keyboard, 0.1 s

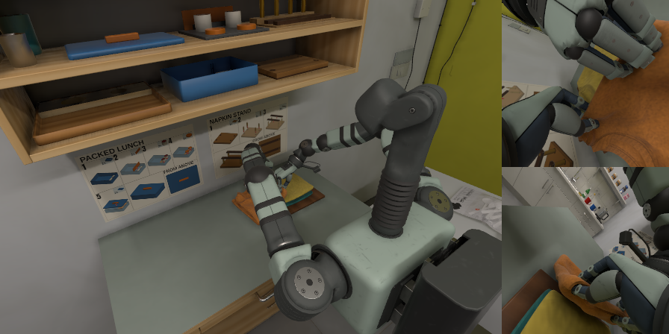R 80 698 874, -21 97 -11, -87 -24 -43, 2, tips 13 27 105, 19 43 106, 4 42 106, -11 40 103. L 14 699 976, -24 95 19, -74 -6 -67, 2, tips 13 -27 105, 23 -41 105, 1 -41 107, -11 -38 103. Base. Camera 800, -3 55 83, 100 6 0

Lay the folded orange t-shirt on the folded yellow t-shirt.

R> x2 L> x2 B 0 -7 0.0
